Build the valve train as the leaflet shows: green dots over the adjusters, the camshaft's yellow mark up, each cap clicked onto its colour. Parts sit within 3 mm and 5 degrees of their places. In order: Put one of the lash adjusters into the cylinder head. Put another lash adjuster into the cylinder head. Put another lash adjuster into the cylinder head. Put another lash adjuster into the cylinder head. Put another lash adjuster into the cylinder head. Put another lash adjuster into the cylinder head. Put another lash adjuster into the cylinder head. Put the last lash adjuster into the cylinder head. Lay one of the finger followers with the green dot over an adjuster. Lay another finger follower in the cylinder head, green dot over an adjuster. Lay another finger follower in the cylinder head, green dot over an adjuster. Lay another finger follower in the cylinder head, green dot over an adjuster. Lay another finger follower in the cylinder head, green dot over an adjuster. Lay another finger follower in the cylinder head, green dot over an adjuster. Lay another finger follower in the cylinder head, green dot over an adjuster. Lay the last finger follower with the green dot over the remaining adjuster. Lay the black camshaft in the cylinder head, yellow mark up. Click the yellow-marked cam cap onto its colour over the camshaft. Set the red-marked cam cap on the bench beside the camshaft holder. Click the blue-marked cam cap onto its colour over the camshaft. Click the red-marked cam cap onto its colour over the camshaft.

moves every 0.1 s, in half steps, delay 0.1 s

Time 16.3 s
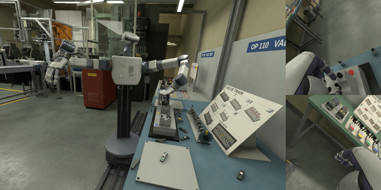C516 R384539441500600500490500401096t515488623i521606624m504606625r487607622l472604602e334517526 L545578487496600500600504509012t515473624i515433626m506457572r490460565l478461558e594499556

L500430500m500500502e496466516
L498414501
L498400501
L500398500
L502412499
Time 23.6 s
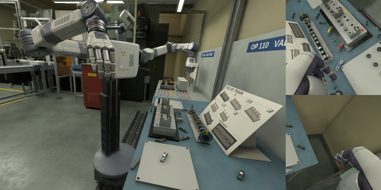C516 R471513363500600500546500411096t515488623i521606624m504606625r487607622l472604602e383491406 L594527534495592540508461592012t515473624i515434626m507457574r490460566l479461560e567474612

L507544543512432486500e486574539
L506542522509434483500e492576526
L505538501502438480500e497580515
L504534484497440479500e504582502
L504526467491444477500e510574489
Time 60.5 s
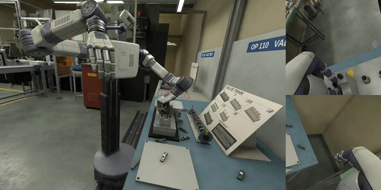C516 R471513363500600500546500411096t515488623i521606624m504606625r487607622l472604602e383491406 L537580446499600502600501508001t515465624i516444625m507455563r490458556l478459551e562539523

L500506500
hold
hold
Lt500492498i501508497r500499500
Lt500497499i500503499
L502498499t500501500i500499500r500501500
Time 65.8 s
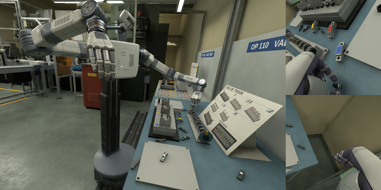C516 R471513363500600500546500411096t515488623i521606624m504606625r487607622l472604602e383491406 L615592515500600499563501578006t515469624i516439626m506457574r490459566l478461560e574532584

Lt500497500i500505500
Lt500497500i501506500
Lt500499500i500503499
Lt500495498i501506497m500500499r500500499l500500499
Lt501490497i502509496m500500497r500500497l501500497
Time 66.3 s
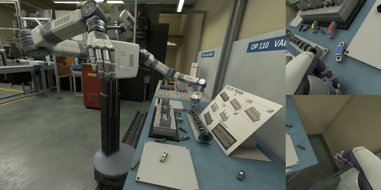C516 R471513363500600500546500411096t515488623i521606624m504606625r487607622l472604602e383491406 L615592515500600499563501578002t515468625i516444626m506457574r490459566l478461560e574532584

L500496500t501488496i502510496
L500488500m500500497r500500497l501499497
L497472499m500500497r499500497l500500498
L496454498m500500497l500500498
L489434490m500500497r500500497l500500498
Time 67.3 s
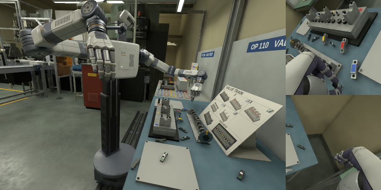C516 R471513363500600500546500411096t515488623i521606624m504606625r487607622l472604602e383491406 L606569507500600499563501578001t515466624i517444625m507457565r490459558l478459553e576527587

L405450405
L401460403501502502500m500499499r499499499l500499499
L398470402
L397478400
L397484400
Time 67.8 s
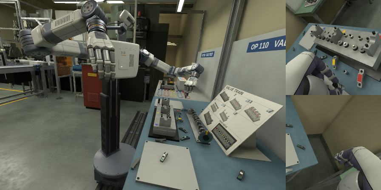C516 R471513363500600500546500411096t515488623i521606624m504606625r487607622l472604602e383491406 L586559486500600500564500577001t515466624i517444625m507456563r490458556l478458551e578528577

L396488399
L396492399
L396496399
L397502400
L397508400
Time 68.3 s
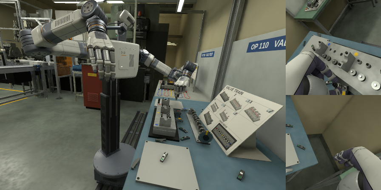C516 R471513363500600500546500411096t515488623i521606624m504606625r487607622l472604602e383491406 L561557462499600500564500577001t515466624i517444625m507456563r490458556l478458551e577533556

L401522403499502498500e473514402
L407538409
L427558427
L452572454498500501500
L478574478
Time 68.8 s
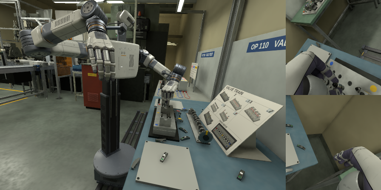C516 R471513363500600500546500411096t515488623i521606624m504606625r487607622l472604602e383491406 L537565439500600500564500576001t515466624i517444625m507456563r490458556l478458551e568539532

L492560495
L500538500
L501522502
hold
hold
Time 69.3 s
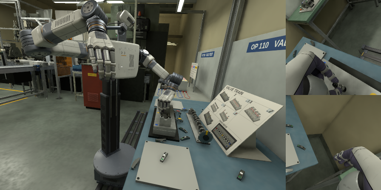C516 R471513363500600500546500411096t515488623i521606624m504606625r487607622l472604602e383491406 L535576438500600500564501577001t515466624i517444625m507456563r490458556l478458551e566543533

hold
hold
L502502499
L502504499
L502506499
L502508499
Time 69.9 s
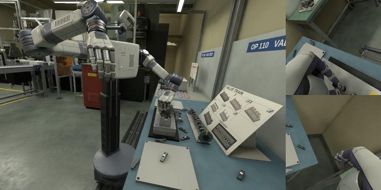C516 R471513363500600500546500411096t515488623i521606624m504606625r487607622l472604602e383491406 L536576438500600500564500577001t515466624i517444625m507456563r490458556l478458551e565543533

L502510499
L500512500
L500512500
L500512500
L500512500
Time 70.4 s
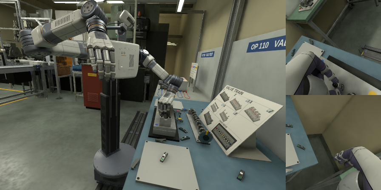C516 R471513363500600500546500411096t515488623i521606624m504606625r487607622l472604602e383491406 L536579437500600500564501577001t515466624i517444625m507456563r490458556l478458551e565544534

L500512500
L500510500
hold
hold
hold
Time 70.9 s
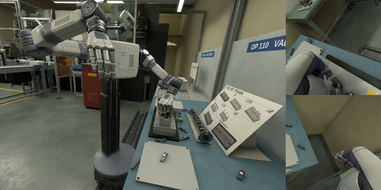C516 R471513363500600500546500411096t515488623i521606624m504606625r487607622l472604602e383491406 L536581437500600500564500577001t515466624i517444625m507456563r490458556l478458551e564545534

Lt502492498i501508498
L500498500t500497499i500503499
Lt500501500i500499500
Lt500503500i500497500
L500498500t500505500i500495500
Lt500512500i499486499m500500502r500500503l501502502
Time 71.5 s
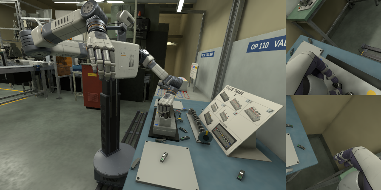C516 R471513363500600500546500411096t515488623i521606624m504606625r487607622l472604602e383491406 L536581437500600500564501577004t515468624i516442626m507456563r490458556l478458551e564545534

Lt500508501i499488500m500501507r500501504l501503504
Li499492500m500500505r500500505l500501504
Lt500501500m500500506r500500504l500501503
Lm500500505r500500503
Ll500500502
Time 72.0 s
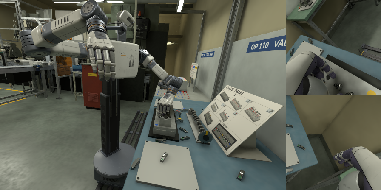C516 R471513363500600500546500411096t515488623i521606624m504606625r487607622l472604602e383491406 L536580437500600500564501577019t515477624i515429625m507456571r490458562l478460556e564545534

L500498500r500500502l501500502
L500496500r500500502
L500492500m499500501l501500502
L500486500r500501501
L501468502m500500501
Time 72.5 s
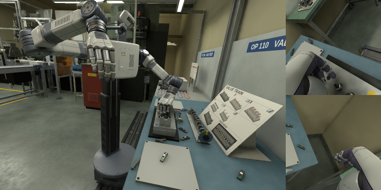C516 R471513363500600500546500411096t515488623i521606624m504606625r487607622l472604602e383491406 L536579437500600500564500577019t515477624i515429625m506457574r490459565l479461558e565544534

L504450502r500501501l500500501
L512428509
L524418521501498502500
L553420543
L577434564500496500500
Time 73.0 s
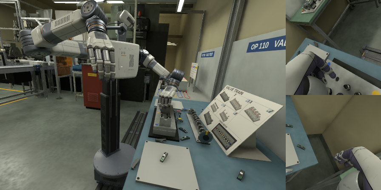C516 R471513363500600500546500411096t515488623i521606624m504606625r487607622l472604602e383491406 L539565440499600499564501577019t515477624i515429625m506457574r490460566l478461560e570538535

L599460581
L603486588500496500500
L605514587
L600534583
L589560573503498501500e503500580
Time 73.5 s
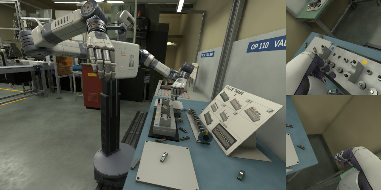C516 R471513363500600500546500411096t515488623i521606624m504606625r487607622l472604602e383491406 L562560459500600499562501579020t515477624i515429625m506457574r490460566l478461560e576535556

L573580561502496499500e496508568
L549592541e490516546
L528588523500498500500
L512570509
L504550502
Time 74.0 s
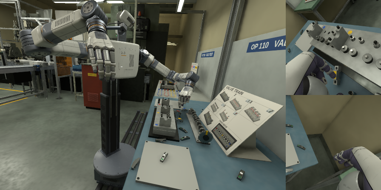C516 R471513363500600500546500411096t515488623i521606624m504606625r487607622l472604602e383491406 L575576470499600500560501580020t515477624i515429625m506457574r490460566l478461560e575537566

L500528500
L500516500
L500506500
hold
hold
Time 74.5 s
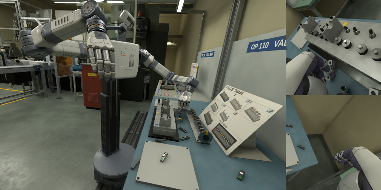C516 R471513363500600500546500411096t515488623i521606624m504606625r487607622l472604602e383491406 L576584470499600500560501580020t515477624i515429625m506457574r490460566l478461560e573540566

L498516501t500496500i500505500
L498532501
L498542501t500496500i500505500
L502536499t500497500i500505500
L500528500t500497500i500505500
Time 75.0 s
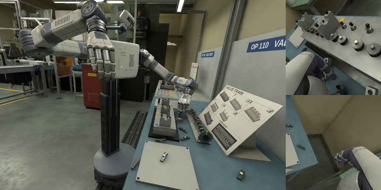C516 R471513363500600500546500411096t515488623i521606624m504606625r487607622l472604602e383491406 L575590470499600500560501580012t515473624i515435626m506457574r490460566l478461560e572542566

L500516500t500497500i500505500
L500508500t499496500i500505500
Li500505500
Lt500496500i501506500
Lt500496500i501506500
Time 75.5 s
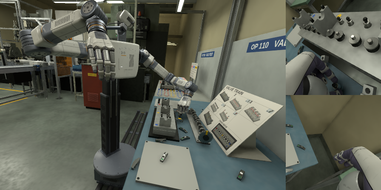C516 R471513363500600500546500411096t515488623i521606624m504606625r487607622l472604602e383491406 L575593470499600500560501580004t515468624i516442626m506457574r490460566l478461560e571543566

Lt500498500i501506500
L500498500t501497499i501505498m500500499
L500492500t501492497i501508496m500500497r500500498l500500498
L500482500t502487496i502511495r500500497l501500497
L500464500i502510496m500500497
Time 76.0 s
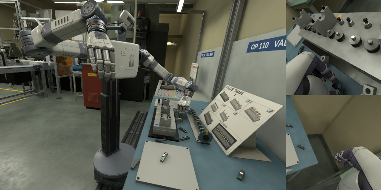C516 R471513363500600500546500411096t515488623i521606624m504606625r487607622l472604602e383491406 L575591470499600500560501580001t515467624i516445625m507456572r490460564l479461558e571543566

L499446498t501489497i502511496m500500497r500500497l501499497
L493424492m500500497r500500497
L484410484m500500497l500500498
L470398469500502500500m500500497r500500497l500500498
L454396453
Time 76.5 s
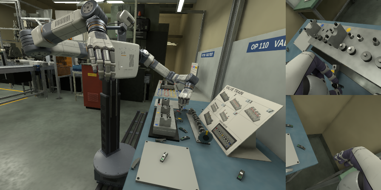C516 R471513363500600500546500411096t515488623i521606624m504606625r487607622l472604602e383491406 L573576468500600499560501580001t515467624i517445625m507456568r490460561l479460555e574539565

L435408434500504500500m500500497r500499497l500499498
L422426418
L411450408500504500500
L408468403m500499498r500499499l500499498e486490397
L405488403500504500500
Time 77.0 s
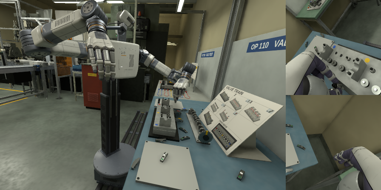C516 R471513363500600500546500411096t515488623i521606624m504606625r487607622l472604602e383491406 L554557449500600500562500578001t515467624i517445625m507456564r490459557l478459552e574534543

L408504403
L413530412500502500500r500499499
L424554422500502500500
L447572445
L469578467498502501500
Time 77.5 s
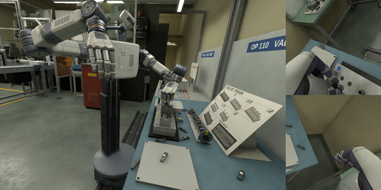C516 R471513363500600500546500411096t515488623i521606624m504606625r487607622l472604602e383491406 L535565429500600501564500577002t515467624i517445625m507455563r490458556l478458551e565537523

L488566488
L496546498
L500526500
L500514500
hold
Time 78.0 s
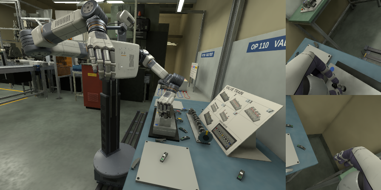C516 R471513363500600500546500411096t515488623i521606624m504606625r487607622l472604602e383491406 L533575427499600500564501576002t515467624i517445625m507455563r490458556l478458550e562541523

hold
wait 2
L501502497501500497500
L501504497502500496500
L501508497
L500510500
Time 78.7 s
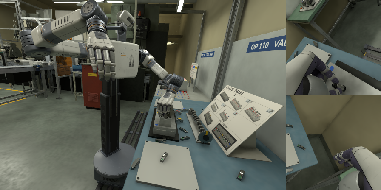C516 R471513363500600500546500411096t515488623i521606624m504606625r487607622l472604602e383491406 L534576427501600501564499576002t515467624i517445625m507455563r490458556l478458550e562541523

L500512500
L500510500
L500512500
L500512500
L500512500
